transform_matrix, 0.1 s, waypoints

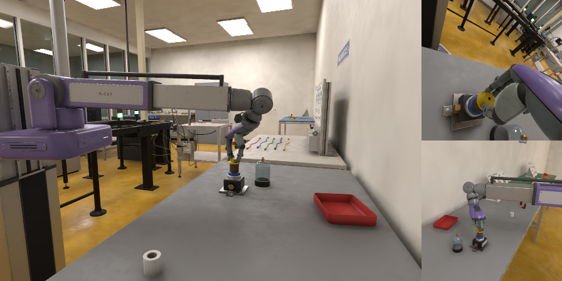R 669 29 123, 0 0 -100, -64 77 0, 21, tips 14 29 122, 24 64 123, 7 65 123, -8 29 64, -17 31 57. Base. Camera 642 -842 312, -7 99 -14, 100 7 -1
matrix: -0.769 -0.639 0.002 0.669 -0.639 0.769 0.001 0.029 -0.002 -0.001 -1.000 0.123; gripper: 0.021; thumb: 0.014 0.029 0.122; index: 0.024 0.064 0.123; middle: 0.007 0.065 0.123; ring: -0.008 0.029 0.064; little: -0.017 0.031 0.057
base: 0.000 0.000 0.000

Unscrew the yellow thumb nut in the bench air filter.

matrix: -0.769 -0.640 0.002 0.669 -0.640 0.769 0.000 0.029 -0.002 -0.001 -1.000 0.123; gripper: 0.023; thumb: 0.014 0.027 0.122; index: 0.024 0.065 0.123; middle: 0.007 0.066 0.123; ring: -0.008 0.028 0.064; little: -0.016 0.031 0.057
base: 0.000 0.001 0.000
